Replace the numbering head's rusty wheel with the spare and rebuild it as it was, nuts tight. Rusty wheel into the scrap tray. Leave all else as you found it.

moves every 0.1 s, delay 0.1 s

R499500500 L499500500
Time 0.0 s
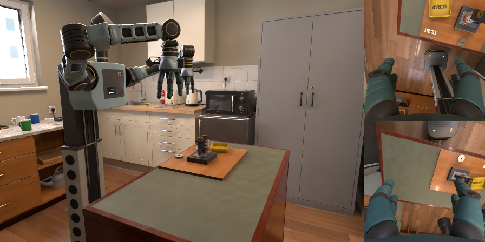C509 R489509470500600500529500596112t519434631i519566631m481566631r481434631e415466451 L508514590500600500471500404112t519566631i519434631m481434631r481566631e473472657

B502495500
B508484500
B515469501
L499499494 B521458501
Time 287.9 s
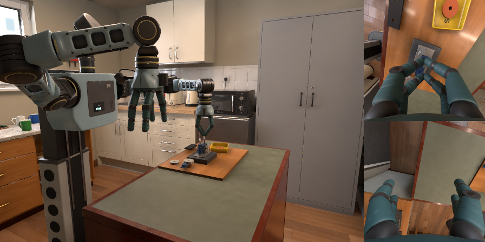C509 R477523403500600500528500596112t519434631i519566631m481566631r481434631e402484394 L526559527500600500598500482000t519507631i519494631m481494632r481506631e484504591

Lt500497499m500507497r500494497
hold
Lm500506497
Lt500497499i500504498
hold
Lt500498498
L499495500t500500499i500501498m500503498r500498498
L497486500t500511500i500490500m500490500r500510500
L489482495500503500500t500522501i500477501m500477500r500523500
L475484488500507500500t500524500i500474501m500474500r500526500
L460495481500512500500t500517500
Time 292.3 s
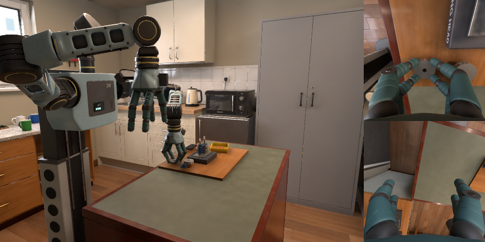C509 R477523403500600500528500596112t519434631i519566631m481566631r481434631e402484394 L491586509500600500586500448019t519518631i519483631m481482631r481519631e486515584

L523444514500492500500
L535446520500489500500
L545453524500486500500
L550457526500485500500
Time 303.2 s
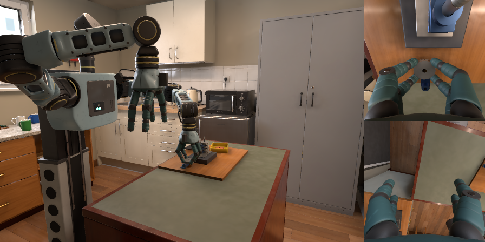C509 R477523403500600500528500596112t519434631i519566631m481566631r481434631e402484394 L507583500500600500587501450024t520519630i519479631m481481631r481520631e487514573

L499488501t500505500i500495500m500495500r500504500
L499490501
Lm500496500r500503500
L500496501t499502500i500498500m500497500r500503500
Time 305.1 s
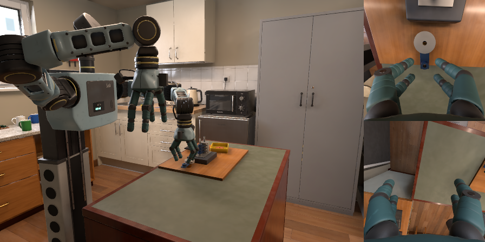C509 R477523403500600500528500596112t519434631i519566631m481566631r481434631e402484394 L501579490499600501588501453040t519528631i519472631m481472631r481528631e487512564

L499501501
hold
hold
hold
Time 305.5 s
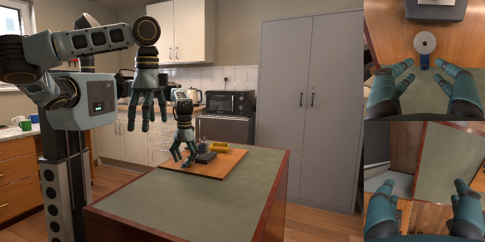C509 R477523403500600500528500596112t519434631i519566631m481566631r481434631e402484394 L501579490499600500588501453040t519528631i519472631m481472631r481528631e487513564

hold
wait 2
L503496508t500504500i500496500m500496500r500504500
L507493515
L513493527
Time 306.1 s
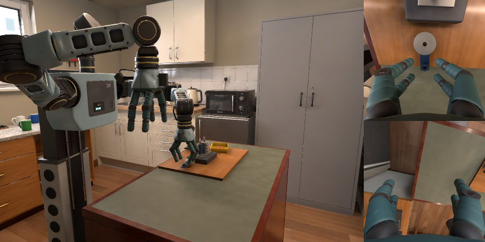C509 R477523403500600500528500596112t519434631i519566631m481566631r481434631e402484394 L502579491499600500589501453042t519530631i519471631m481471631r481529631e487513565

L516495535
L513501530
L508505518
L503506507500499500500
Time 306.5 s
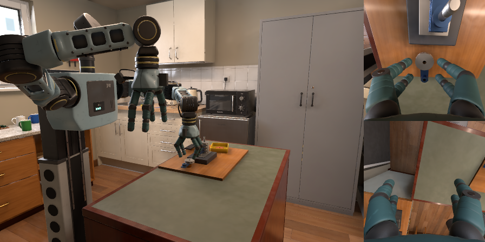C509 R477523403500600500528500596112t519434631i519566631m481566631r481434631e402484394 L507578501499600500589501453047t519532631i519469631m481469631r481531631e487512574

L501504502
hold
hold
hold
L499504501t500495500i500505500m500504500r500496500
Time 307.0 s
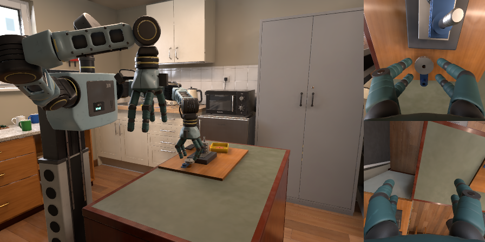C509 R477523403500600500528500596112t519434631i519566631m481566631r481434631e402484394 L508579501499600500589501454047t519532631i519469631m481469631r481531631e487513574

L499509501
L499512501t500495500m500504500r500496500
L499511501t500495500i500505500m500504500r500496500
Lt500495500i500504500m500504500r500496500
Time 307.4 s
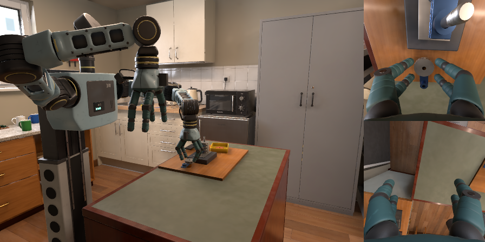C509 R477523403500600500528500596112t519434631i519566631m481566631r481434631e402484394 L508582501499600500589501454039t519527631i519473631m481472631r481528631e487514574

Lt500495500i500504500m500504500r500496500
L499500501t500495500i500504500m500504500r500496500
Lt500495500i500504500m500504500r500496500
Lt500495500i500504500m500504500r500496500
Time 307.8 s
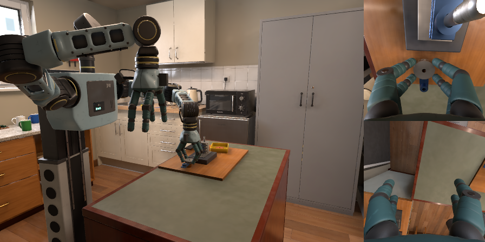C509 R477523403500600500528500596112t519434631i519566631m481566631r481434631e402484394 L507583501499600500589501454029t519522631i519477631m481476631r481524631e487514574

Lt500495500i500504500m500504500r500496500
Lt499500500i500501500m500501500r500496500
Lt500501500i500499500m500499500r500496500
L499500501t500496499i500504499m500504499r500497499
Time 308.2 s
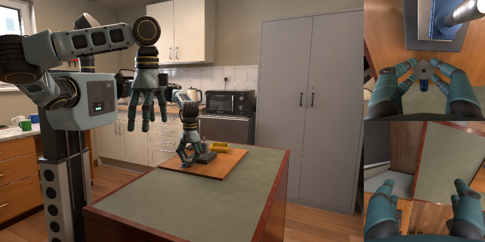C509 R477523403500600500528500596112t519434631i519566631m481566631r481434631e402484394 L507583501499600500589501454023t518518631i519479631m481478631r481521631e487514574

Lt500492497i500510497m500510497r500493497
L499499501r500492497
Lt500494498
L499498501
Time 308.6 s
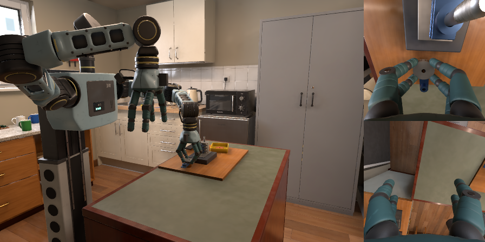C509 R477523403500600500528500596112t519434631i519566631m481566631r481434631e402484394 L507584501499600500589501454020t519516630i519481631m481479631r481519630e487515574

L499498501
Lr500493498
hold
hold
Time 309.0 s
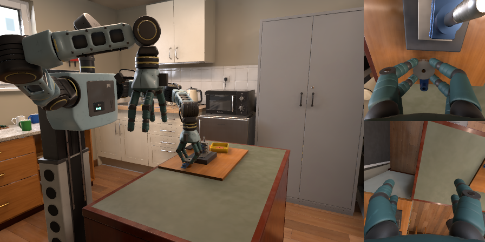C509 R477523403500600500528500596112t519434631i519566631m481566631r481434631e402484394 L507583501499600500589501454020t519516631i519481631m481480630r481518630e487514574

L499499501500506500500
L499499501500512500500
L499499500500517500500
L499499500500518500500
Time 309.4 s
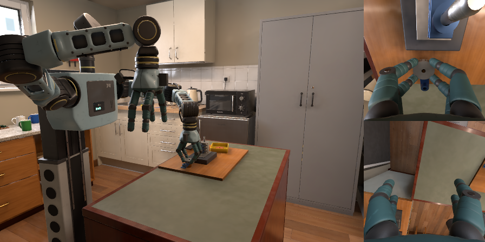C509 R477523403500600500528500596112t519434631i519566631m481566631r481434631e402484394 L507583501499600500586501449020t519516631i519481631m481480630r481518630e487514574

L499499500500518500500
L499499500500516500500
L499500500500511500500
L499501501
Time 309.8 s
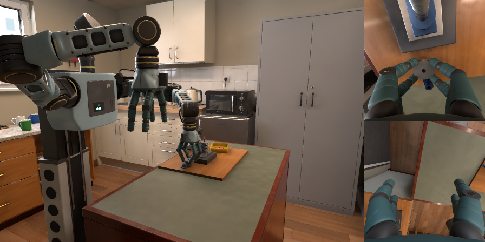C509 R477523403500600500528500596112t519434631i519566631m481566631r481434631e402484394 L507583501499600500574501433020t519516631i519481631m481480630r481518630e487514573

L499501501
hold
L499500501
hold
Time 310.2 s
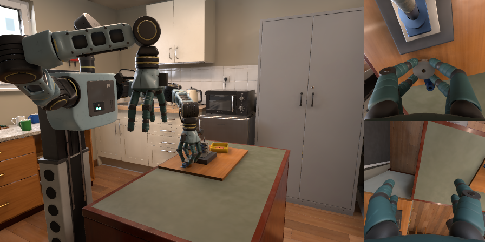C509 R477523403500600500528500596112t519434631i519566631m481566631r481434631e402484394 L507584500499600501570501429020t519516631i519481631m481480630r481518630e487514573

hold
L499499501t500497499i500505499m500504499r500497499
L499498501t499500500i500499500m500499500r500500501
L499493501t500502500i500498500m500498500r500502500
L499489501t500504500i500496500m500496500r500504500
L500487502t500509500i500493500m500493500r500507500
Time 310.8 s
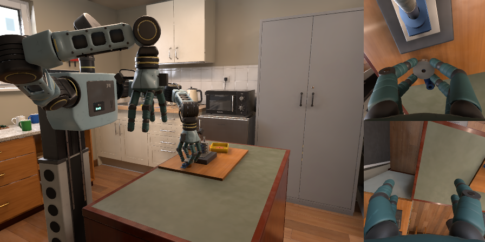C509 R477523403500600500528500596112t519434631i519566631m481566631r481434631e402484394 L507583500499600501571501429023t519518631i519479631m481478631r481520631e487514573

L499490502t500509500m500493500r500508500
L499494501t500506500i500496500m500498500r500504500
L499496500i500499500
hold
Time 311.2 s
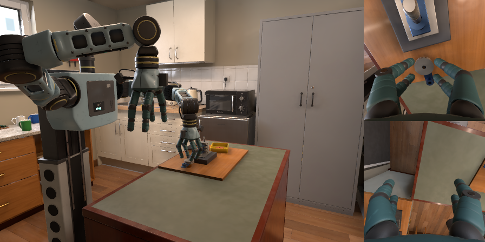C509 R477523403500600500528500596112t519434631i519566631m481566631r481434631e402484394 L507580501499600501571501429038t519527631i519473631m481472631r481527631e487513574

hold
hold
L495495494499494499500t500501500i500499500m500499500r500501500
L491490486499487499500e501494488
L486488476500478500500
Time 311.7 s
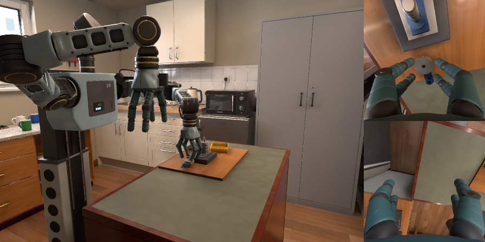C509 R477523403500600500528500596112t519434631i519566631m481566631r481434631e402484394 L507579499500600500573500431038t519527631i519473631m481473631r481527631e487512572

L484491472500474500500
L487501478500480500500
L492509489
L497511498
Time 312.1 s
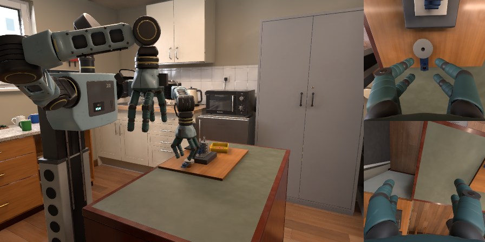C509 R477523403500600500528500596112t519434631i519566631m481566631r481434631e402484394 L502577491500600500588500452039t519528631i519472631m481473631r481527631e487512565

hold
L500503502
L499501501
hold
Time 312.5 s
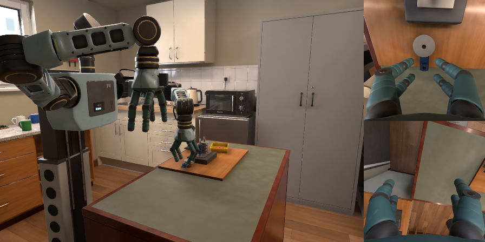C509 R477523403500600500528500596112t519434631i519566631m481566631r481434631e402484394 L502579491500600500588500453039t519528631i519472631m481473631r481527631e487512565

hold
hold
hold
hold
L502494506t500504500i500496500m500495500r500505500
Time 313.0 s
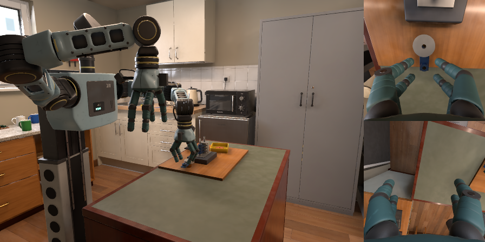C509 R477523403500600500528500596112t519434631i519566631m481566631r481434631e402484394 L502579491500600500588500453039t519528631i519472631m481473631r481527631e487513565

L504490512
L510490523500501500500t500504500i500496500
L514496531500502500500
L512503528
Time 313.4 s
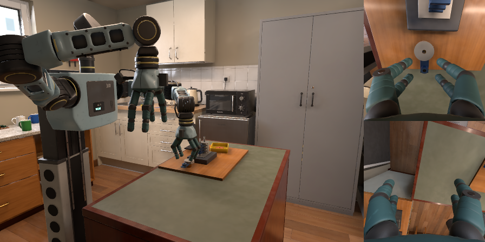C509 R477523403500600500528500596112t519434631i519566631m481566631r481434631e402484394 L505577496500600500588500452047t519532631i519469631m481468631r481532631e487511571

L507507518
L502507507
L500504502
hold
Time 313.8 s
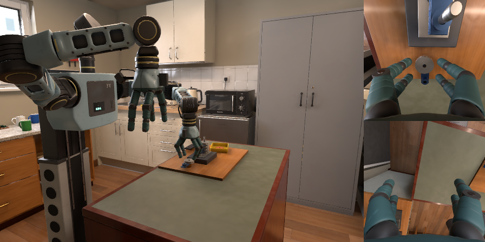C509 R477523403500600500528500596112t519434631i519566631m481566631r481434631e402484394 L507579501500600500587500451048t519532631i519468631m481468631r481532631e487512574

L499500501
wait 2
L499505501t500495500i500505500m500505500r500495500
L499510501500501500500
L499512501i500505500
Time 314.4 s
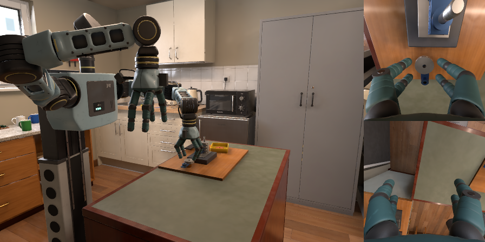C509 R477523403500600500528500596112t519434631i519566631m481566631r481434631e402484394 L507579500500600500587500452047t519531631i519469631m481468631r481531631e487512574

L499510501t500495500i500505500m500504500r500496500
L499506501t500495500i500505500m500504500r500496500
L499503501i500505500m500504500r500496500
Lt500496500i500505500m500504500r500496500
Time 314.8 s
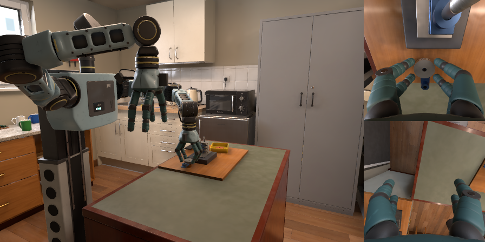C509 R477523403500600500528500596112t519434631i519566631m481566631r481434631e402484394 L507583500500600500587500451034t519525631i519475631m481474631r481526631e487514573

Lt500496500i500505500m500504500r500496500
Lt500496500i500505500m500504500r500496500
Lt500501500i500499500m500504500r500496500
Lm500504500r500501500
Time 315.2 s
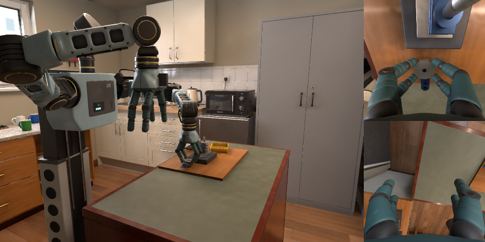C509 R477523403500600500528500596112t519434631i519566631m481566631r481434631e402484394 L507584500500600500587500451027t519521631i519478632m481478631r481522631e487514573

Lt500498500i500504499m500502500r500498500
Lt500494498i500510497m500506498r500493498
Lm500506498
Lt500494498i500510497m500507497r500492497
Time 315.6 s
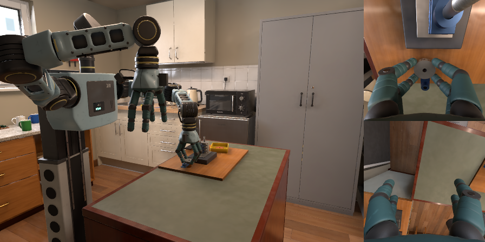C509 R477523403500600500528500596112t519434631i519566631m481566631r481434631e402484394 L507584500500600500587500451026t519521631i519479631m481480631r481522631e487514573

L499498502m500508498r500493498
hold
Lm500507498
hold
